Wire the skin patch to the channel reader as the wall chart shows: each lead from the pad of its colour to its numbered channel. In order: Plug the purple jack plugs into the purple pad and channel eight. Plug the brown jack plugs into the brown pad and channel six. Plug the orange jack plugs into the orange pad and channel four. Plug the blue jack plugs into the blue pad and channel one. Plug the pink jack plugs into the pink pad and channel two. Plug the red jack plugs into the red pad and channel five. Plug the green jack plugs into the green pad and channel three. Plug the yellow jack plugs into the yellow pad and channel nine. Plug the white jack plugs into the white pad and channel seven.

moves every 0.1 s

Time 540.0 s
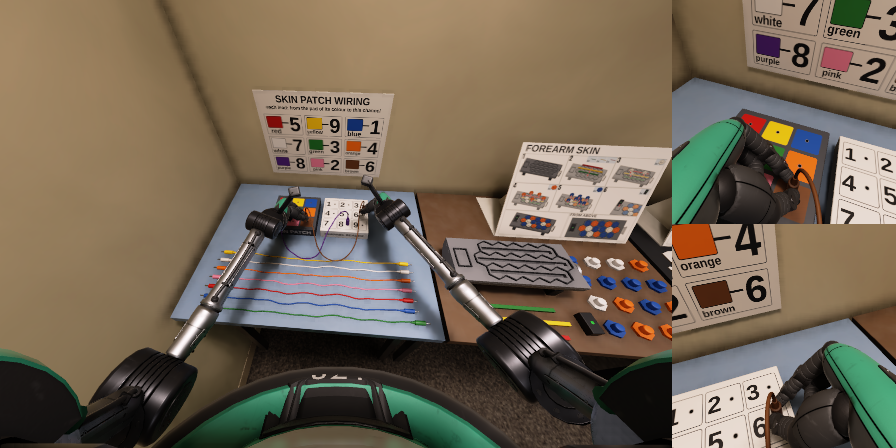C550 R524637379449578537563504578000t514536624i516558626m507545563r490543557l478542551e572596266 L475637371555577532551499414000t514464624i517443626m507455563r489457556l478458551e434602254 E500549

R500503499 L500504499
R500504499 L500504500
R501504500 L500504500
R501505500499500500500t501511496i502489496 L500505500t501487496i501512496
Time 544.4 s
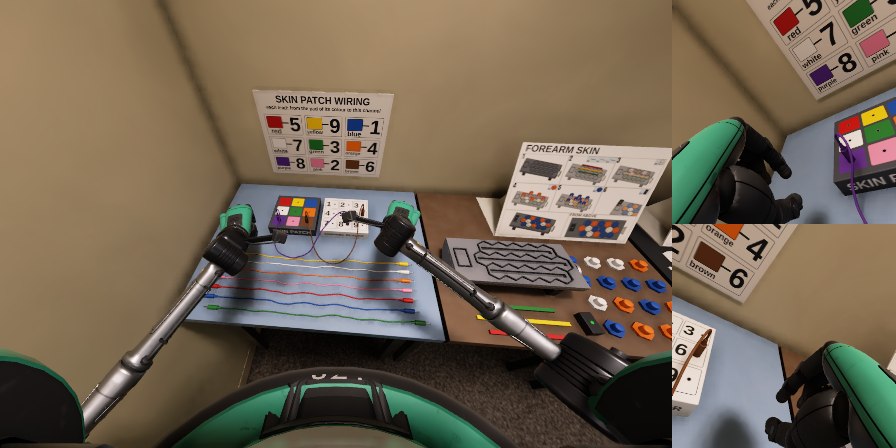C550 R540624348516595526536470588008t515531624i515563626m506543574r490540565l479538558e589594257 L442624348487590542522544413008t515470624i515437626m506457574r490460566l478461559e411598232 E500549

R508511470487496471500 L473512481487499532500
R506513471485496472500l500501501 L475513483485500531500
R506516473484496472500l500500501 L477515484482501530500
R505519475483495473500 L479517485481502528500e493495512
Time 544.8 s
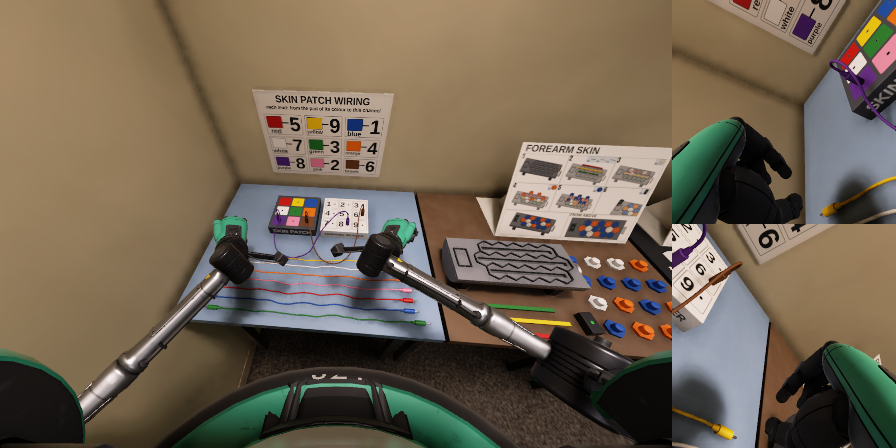C550 R545629335552585510519477595008t515531624i515563626m506543574r490540566l479539559e587594259 L429630340448582525504531405008t515470624i515437626m506457574r490460566l478461559e408596234 E500549

R505522477483495475500 L480519486481503526500
R505524477484495479500 L480523486482504522500
R505527480489496486500 L482527487487503514500
R505528483494498493500 L484529489493501507500
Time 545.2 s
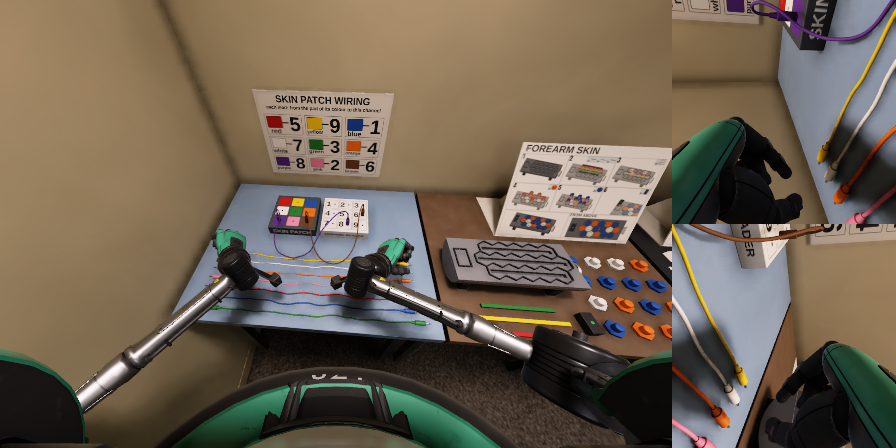C550 R548639325575566499507493599008t515531624i515563626m506543574r490540566l479539560e584595260 L420639334426566510493507400008t515470624i515437626m506457574r490460566l478461559e405594237 E500549

R503524489e499502496 L490525492
R501517495 L495518496
R501509499 L499509499500500500500
L500503500
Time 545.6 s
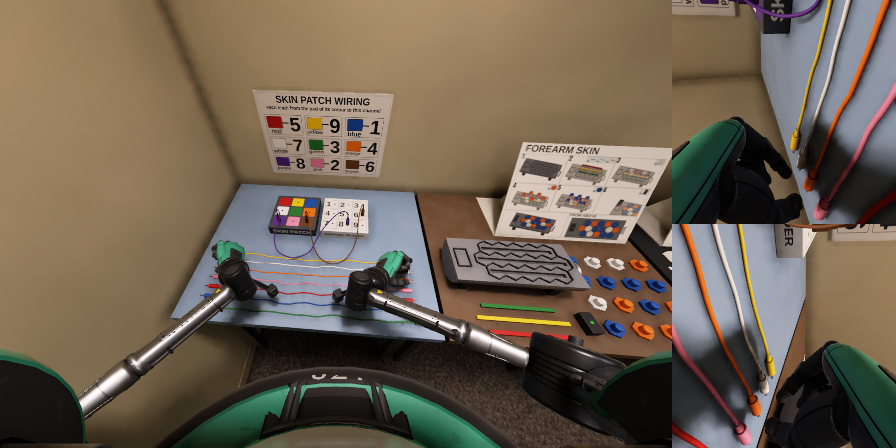C550 R549646322576565498507495600008t515531624i515563626m506543574r490540566l479539560e583596258 L417647332424565508493505400008t515470624i515437626m506457574r490460566l478461559e406595235 E500549

hold
hold
R499505501 L500504501500501500500
R499510501 L499509502
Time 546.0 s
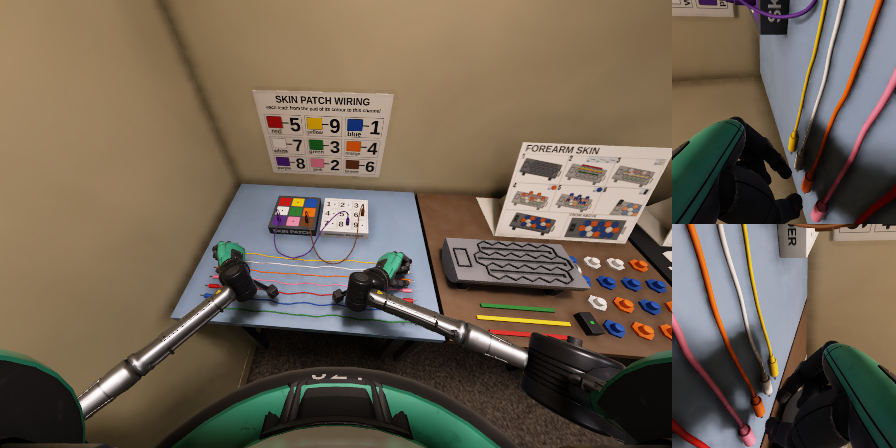C550 R549648323576565498507495600008t515531624i515563626m506543574r490540566l479539560e583596258 L417648332424565509492505400008t515470624i515437626m506457574r490460566l478461559e406595236 E500549

R499513501 L499513502
R500513500 L500513501
R500510500 L501510500
R500506500 L500506499
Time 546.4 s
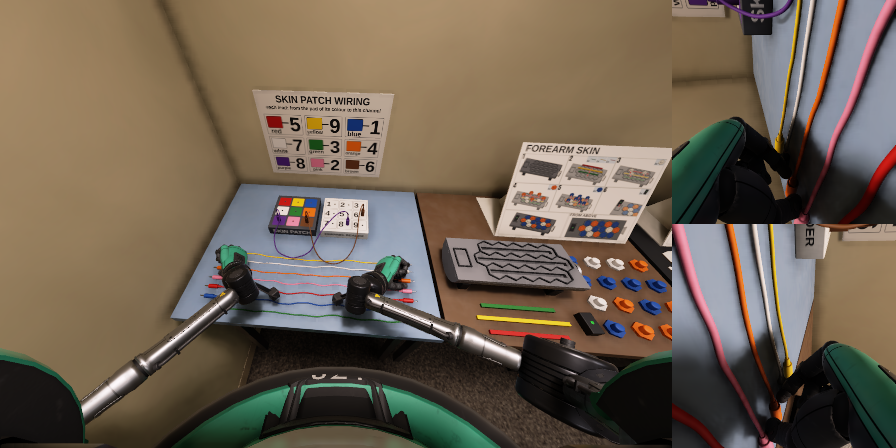C550 R549653323576565498507495600008t514530624i515563626m506543574r490540566l479539560e581597258 L417652332424564509492505400008t514469624i515437626m506457574r490460566l478461559e407596236 E500549

L500503499
Lt502500501
Rt502500500
Lt503501501
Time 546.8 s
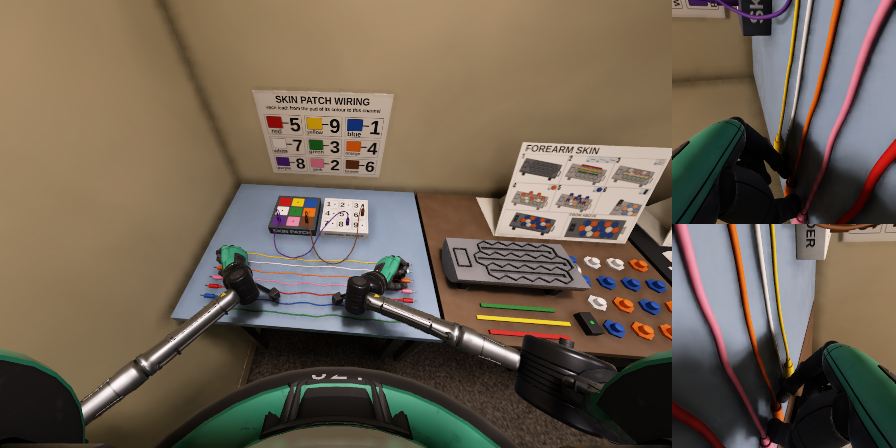C550 R548653323576565498507495600008t513531624i515563626m506543574r490540566l479539560e581597258 L417653332424564509492505400007t513469624i515437626m506457574r490460566l478461559e408596236 E500549

Rt503500501
L499502500t504501501
Rt503502500i501496500 Lt503497500i500503500
R501502500t502506500i501494500 Lt503494500i501506500
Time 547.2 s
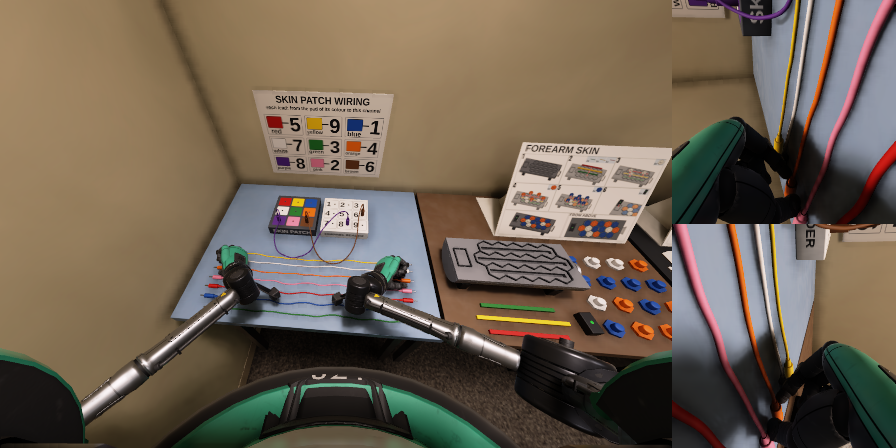C550 R548653323576565498507495600006t513531625i516561626m506543574r490540566l479539560e581597258 L418653333424564509492505400006t513468625i515438626m506457574r490460566l478461559e408596236 E500549

Rt502506500
Rt502506500i501493500 Lt502493500i501507500
Rt502506499i501492499 Lt502494500i501508500
Rt502504499i501495498 Lt502497499i501505499
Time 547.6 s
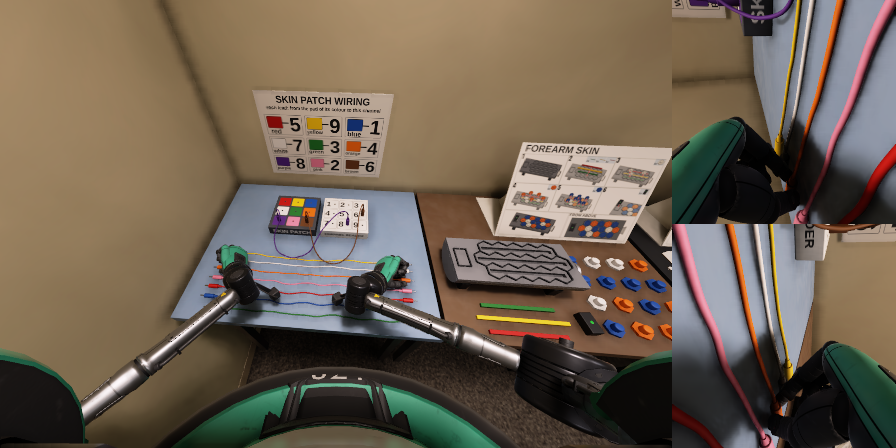C550 R548653323576565499507494600001t513535625i516558627m506543574r490540566l479539560e581597258 L418653333424564509492505400000t513464625i515442627m506457574r490460566l478461559e408596236 E500549

R501502499499500500500t502509497i501491496m500500499r500501499l500500499 Lt502492497i501509496m500500499r500500499l500500499
Rt503513495i503486494m500500497r500500497l501500497 Lt503487495i503513494m500500497r500500497l501500497
Rt503514495i503485494 Lt503486495i503515494
Rm500500497r500500497l501501497 Lm500500497r500500497l501499497
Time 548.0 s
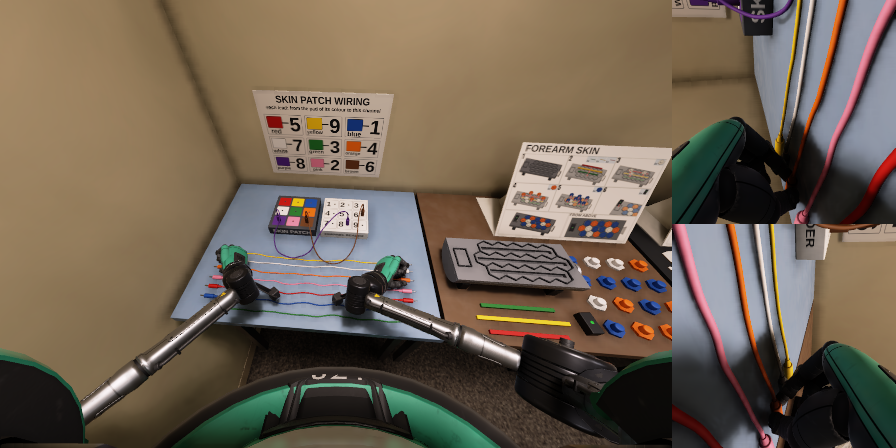C550 R548653323576565498507495600000t514537624i516558626m506543571r491540563l479539557e581597258 L417652333424564510492506400000t514463624i516441626m506457572r490460564l479461557e408596236 E500549

R500503499i502485495m500500497r500500497l501500497 Lm500500497r500500497
Rt502512496m500500497 Lt502488496m500500497r500500497l500500498
R500501500m500500497r500500497l500500498 L500502499i502516495m500500497r500500497l500500498
R498493502 L503494501
